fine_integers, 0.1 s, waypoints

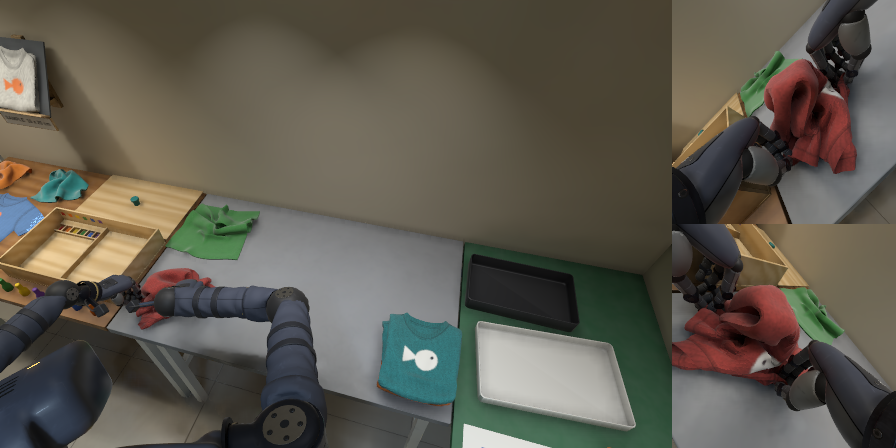R 625 11 24, 3 0 -100, 99 -11 3, 0, tips 16 42 122, 20 56 126, 4 53 124, -13 50 122, -27 52 109. L 684 175 26, 5 -5 -100, -71 70 -7, 0, tips 16 -44 122, 21 -57 126, 4 -53 124, -13 -49 121, -28 -51 109. Base. Camera -97 -257 1020, 67 -17 -72, -27 -96 -2
62461,1120,2383,23234,20770,380,0,1595,4234,12235,1995,5648,12583,397,5341,12433,-1292,4958,12204,-2736,5156,10942,68351,17543,2562,-12069,28681,-1031,0,1570,-4398,12197,2061,-5691,12599,409,-5274,12428,-1284,-4884,12143,-2773,-5082,10894,0,0,0

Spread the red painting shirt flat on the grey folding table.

60883,-320,4145,23252,20779,329,77,1739,5713,11626,1964,4301,12068,435,4985,12256,-1291,4948,12201,-2725,5152,10942,67853,17533,4480,-12199,28620,-1026,55,1741,-5615,11633,1983,-4390,12085,438,-4992,12305,-1284,-4875,12143,-2772,-5075,10894,-8,0,-6
